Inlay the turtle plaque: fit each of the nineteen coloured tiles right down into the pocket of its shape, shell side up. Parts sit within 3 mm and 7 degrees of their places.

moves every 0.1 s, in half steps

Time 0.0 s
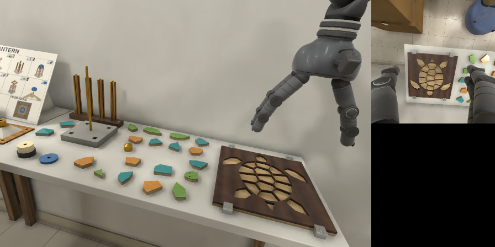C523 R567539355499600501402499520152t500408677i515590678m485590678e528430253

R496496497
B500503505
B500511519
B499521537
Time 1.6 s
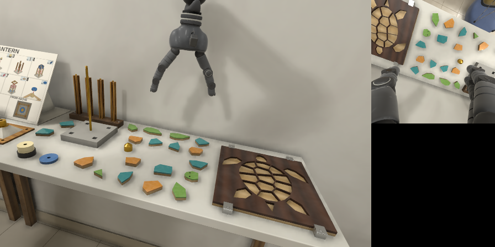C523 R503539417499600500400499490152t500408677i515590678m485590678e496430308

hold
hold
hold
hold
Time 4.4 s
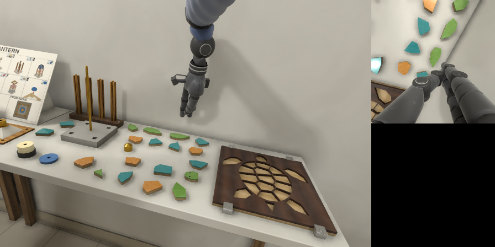C523 R512573444496596526486474595000t500524673i515530692m485530692e511469313

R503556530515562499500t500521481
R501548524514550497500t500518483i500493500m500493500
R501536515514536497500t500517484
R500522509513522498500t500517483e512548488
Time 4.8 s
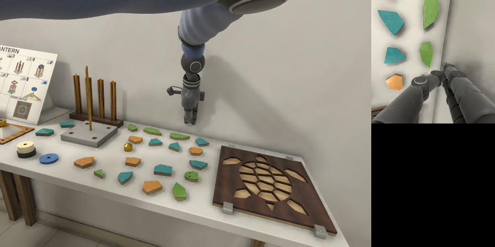C523 R513583449507594534518465592000t500524672i515531692m485531692e513477314

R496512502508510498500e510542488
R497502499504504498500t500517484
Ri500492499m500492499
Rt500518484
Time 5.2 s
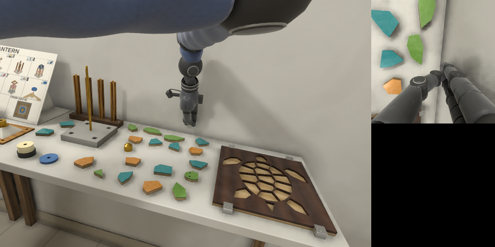C523 R513584450508593536521463591000t500523672i515529692m485529692e514482312

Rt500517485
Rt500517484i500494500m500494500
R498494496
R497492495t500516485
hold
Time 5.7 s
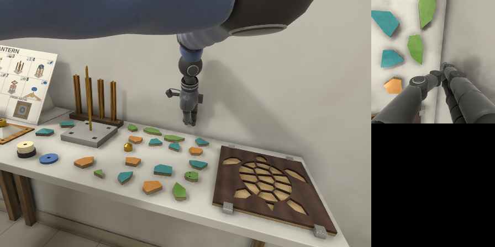C523 R513584450508593536521463591000t500523671i515530692m485530692e514483312

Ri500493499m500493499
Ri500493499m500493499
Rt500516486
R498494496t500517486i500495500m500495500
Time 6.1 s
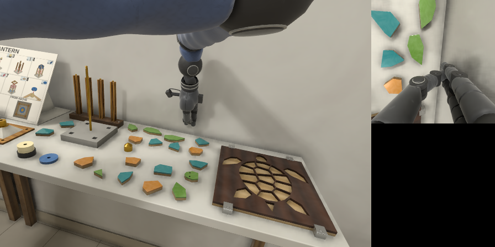C523 R513584450508593536521463591000t500523671i515529691m485529691e514483312

R500484496502504499500t500516487
R507476492502512499500i500494499m500494499
R522472485500522500500t500516486i500492499m500492499
R538474477500530500500t500516487
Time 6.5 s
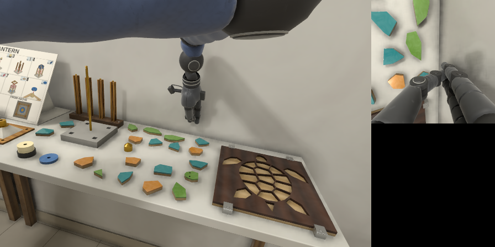C523 R516580448511593536529463588000t500523671i515529691m485529691e515484310

R552484470500540500500i500495499m500495499
R560496468500548500500t500515488
R555508471500544500500t500515487i500494498m500494498
R542518477499534498500t500514488
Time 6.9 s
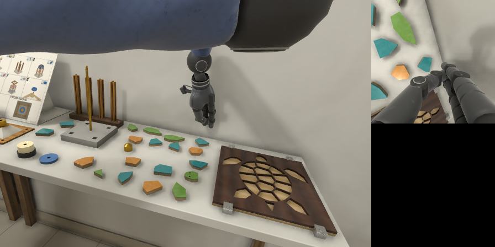C523 R529581442522593530557463574000t500525670i515529691m485529691e516487308

R523522484499524498500t500515488
R509518491499514498500t500516486i500493499m500493499
R500510496501506497500i500490499m500490499
R498500496502502499500t500513488i500492500m500492500
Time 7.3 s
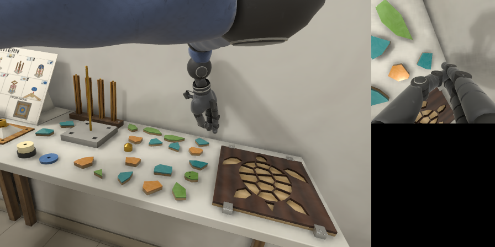C523 R531584441525593528563463568000t500526670i515530690m485530690e515485310

Rt500514487i500490499m500490499
Ri500492500m500492500
R497496499t500518484
R489502505t500514488i500492499m500492499
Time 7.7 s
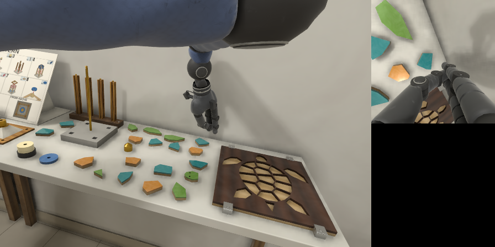C523 R531585441525593528563463568000t500525670i515531691m485531691e515486310

R481510511498500501500t500516486i500492499m500492499
R479518512t500513489
R485522510i500493499m500493499
R491524504t500514489i500493498m500493498
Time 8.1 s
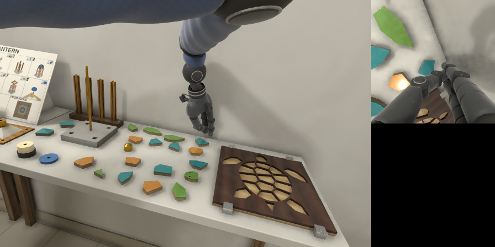C523 R528590444525593527563464568000t500525670i515530691m485530691e513480316

R496524500t500513489
R496524497t500515488i500491498m500491498
R497520495t500512489i500492499m500492499
R492510493t500514487i500489499m500489499
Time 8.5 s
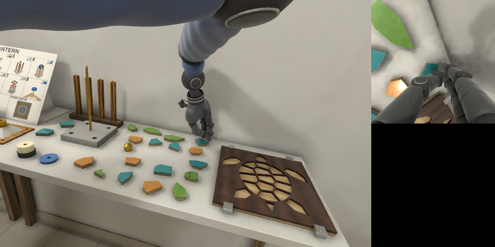C523 R528595444525593527563464568000t500526669i515530690m485530690e513480317

R487502486i500492500m500492500
R484498481t500512489
R481496478t500513488i500491499m500491499
R480498477t500514488i500491499m500491499
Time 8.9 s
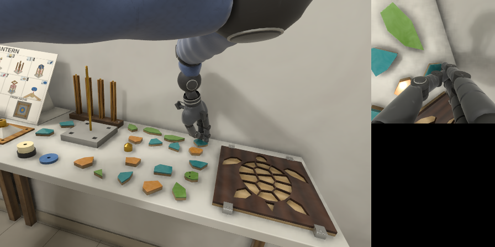C523 R524596440525593527563463568000t500526670i515530691m485530691e514484314

R482496477t500517485i500492499m500492499
R484496481t500513489
R486494485t500515488i500492498m500492498
R491488491i500492498m500492498
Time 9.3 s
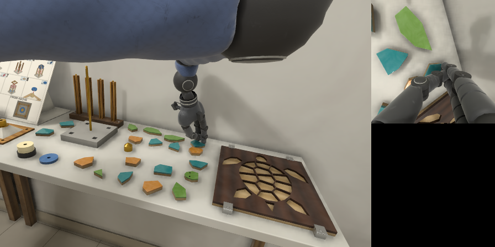C523 R521595437525593527563463568000t500527669i515530690m485530690e516489310

R498482496t500512490i500492498m500492498
R502472499t500512489
R502462495t500513489i500492499m500492499e503512492
R513454485t500516486e510564475
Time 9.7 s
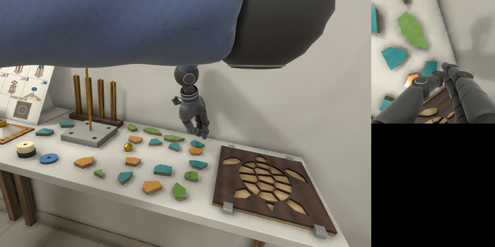C523 R522590437525593527563463568000t500527669i515530690m485530690e516491308

R525454474t500511490
R522472476t500512489i500491500m500491500
Rt500515485
R498494496t500511490i500491500m500491500
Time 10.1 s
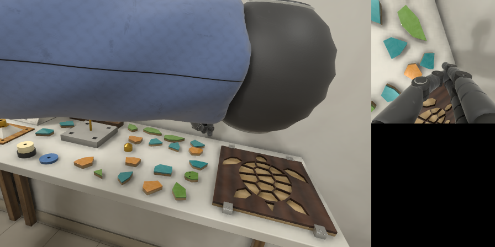C523 R526585434524593527563464568000t500527669i515531691m485531691e518504304

Rt500514488i500490499m500490499
Rt500514488i500491499m500491499
R496488497t500512490
R491476500500496500500t500513489i500492498m500492498
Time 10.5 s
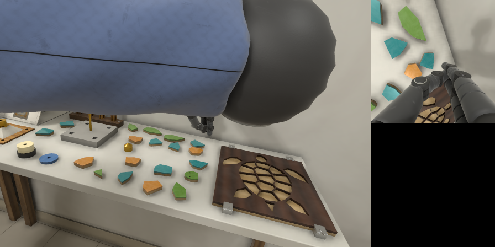C523 R525583434524593527563464568000t500527669i515531691m485531691e518503304

R471470510502490499500t500514489
R452470519500486500500t500516486i500492498m500492498
R432476529500480500500t500511491
R416482539500472500500t500513489i500491499m500491499
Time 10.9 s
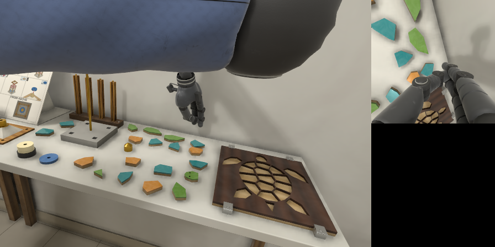C523 R514579440522593530554463576000t500528669i515531690m485531690e517492307

R404492545501466502500t500512489
R398496547501464502500t500510491
R400500546501466502500t500511490
R406502544501468502500t500512489
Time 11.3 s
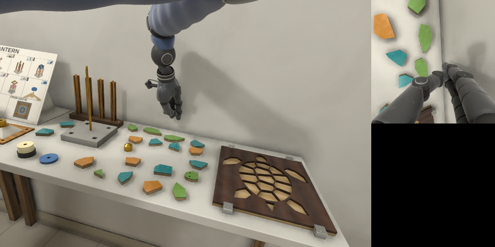C523 R493579450514593534533463587000t500528669i515531690m485531690e511475318

R420508537501474502500t500513489
R438516528501480502500
R460520518502486504500t500515487
R479520508502492504500t500510491
